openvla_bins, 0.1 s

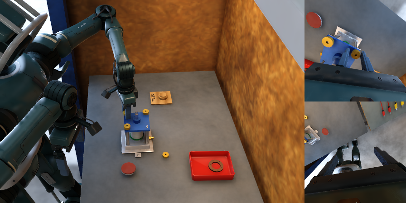R -217 142 957, -2 75 66, -17 65 -74, 110. L -104 45 1421, -2 75 66, -34 -62 71, 34. Base. Camera 1105, 2 -75 -66

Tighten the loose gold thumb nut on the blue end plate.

128 128 128 128 128 128 255 128 128 128 129 96 99 79 128 128 128
